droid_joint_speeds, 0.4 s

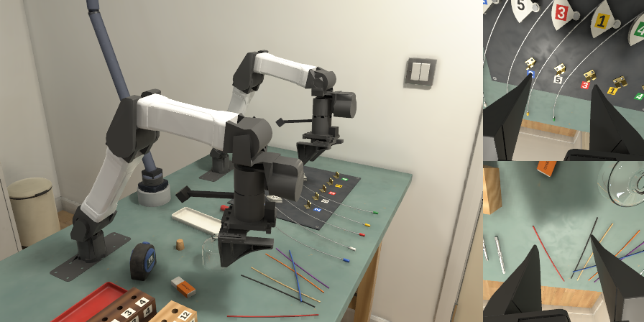R joints 6 33 64 84 88 -15, 425 -268 112, -2 4 -100, -36 93 5, 65. L joints 4 22 78 76 84 -1, 402 256 120, 6 -11 -99, 9 99 -11, 75. Camera 768 -832 568, -45 81 -37, 88 48 0

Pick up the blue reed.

[0.17, 0.20, -0.26, 0.03, 0.04, -0.50, 0.23, 0.08, -0.21, 0.26, -0.37, -0.35, 0.07, 0.00]
